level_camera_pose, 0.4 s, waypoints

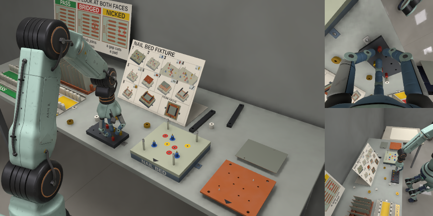R -232 791 1005, 0 100 0, -98 0 19, 21, tips 0 -18 146, 16 9 146, -16 9 147. Base. Camera 853, -2 56 83, 100 4 0
R442698501500600500402500519021t500500500i500500500m500500500 B500500500

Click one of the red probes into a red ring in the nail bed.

R442705500501600500402501518021t500501500
